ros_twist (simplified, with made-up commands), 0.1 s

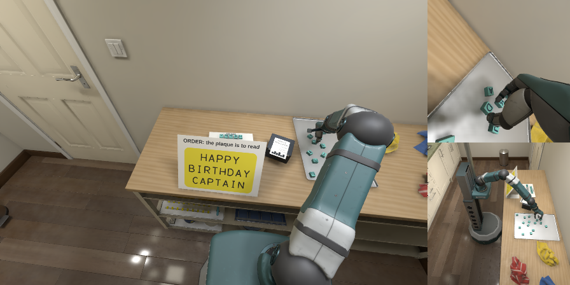R 686 -305 47, -7 -19 -98, 98 -18 -4, 16, tips 15 25 124, 15 69 125, 6 43 74. Base. Camera 16 182 747, 63 7 -77, 12 -99 0

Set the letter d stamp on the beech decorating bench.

twist: {linear: {x: 0.000, y: 0.000, z: -0.041}, angular: {x: 0.00, y: 0.00, z: 0.00}}
gripper: {position: 0.017}
thumb: {thumb_x: 0.000, thumb_y: 0.000, thumb_z: 0.000}
index: {index_x: 0.000, index_y: 0.000, index_z: 0.000}
middle: {middle_x: 0.000, middle_y: 0.000, middle_z: 0.000}
cmd_vel: {linear: {x: 0.000, y: 0.000}, angular: {z: 0.00}}
